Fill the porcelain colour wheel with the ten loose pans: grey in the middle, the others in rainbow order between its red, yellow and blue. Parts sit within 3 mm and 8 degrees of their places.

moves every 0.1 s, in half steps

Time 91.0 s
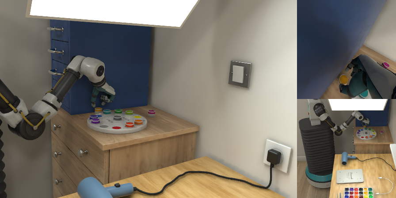C514 R453583558471593524564500576025t515520624i515574626m507544574r490540566l478539560e402584485

R498520496i500499500
R498526496t500505499i500494499r500500499l501500499
R498520499t500503500i500497500r499500500l501500500
R497512501t500505499i500495499l500500499
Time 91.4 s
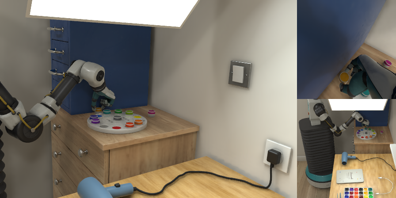C514 R453588558471593524564500576020t515523624i515571625m507544574r490540566l479539560e401586483

Rt500498500i500501500r500500501l500500501
Rt500499500l501500500
Rt500502501i500497501
Rl500500499
Rt500504500i500495500
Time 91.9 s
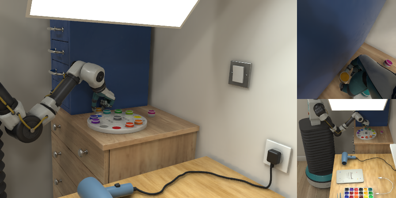C514 R453588558471593524565500576018t515524624i515569626m507544574r490540566l479539560e400586483

Rt500501500i500497499
Rt501507499i501492498m500500499r500500499
Rt501512497i502487497m500500497r500500497l501500498
R498492499t501516496i502485496
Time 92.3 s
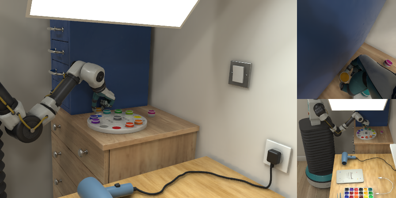C514 R453588558471593524565500576016t515525625i515567625m507544573r490540565l479539559e400586483

R499472497t501515496m500500497r500500497l501501497
R506452494t501515496i502485496m500500497r500500497
R526446480500504500500m500500497r500500497l500500498
R550454467500506500500m500500497r500500497l500500498
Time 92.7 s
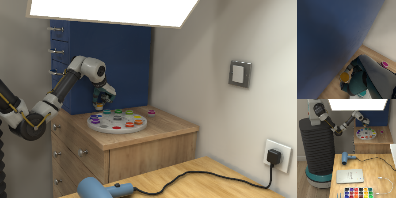C514 R455582556471593524565500576015t515526624i515567626m507544569r490540562l479540555e405584484

R574466449500508500500
R589478439500508500500m500500497r500501497l500501498
R597488434500510500500
R598492432500510500500m500500497r500501498l500501498
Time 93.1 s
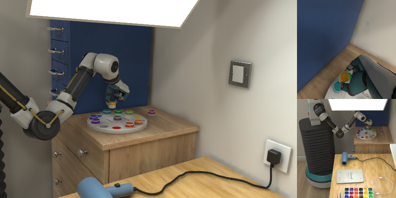C514 R469578547473593526569500573015t515526624i515567626m507544566r490540559l479540553e421579470

R598496432501510498500
R596500436501510498500m500501498r499501498
R589508439501510498500
R581512445500510500500
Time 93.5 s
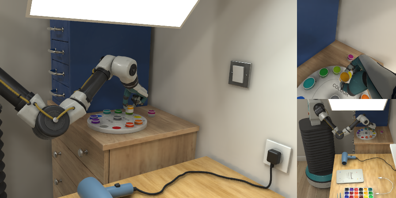C514 R491578534475593528574500568015t515526624i515567626m507545563r490542556l478541552e433572456

R560518457500508500500r500502499l500501499
R541520470501506498500
R519514483499504497500
R506506494
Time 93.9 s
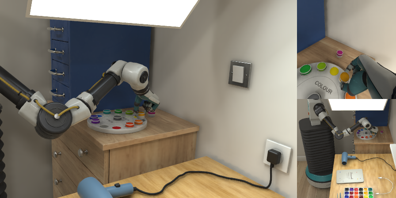C514 R501582527476593529576500565015t515526624i515567626m507545563r490543556l478542551e435569451

hold
hold
hold
R496498500
R497502498
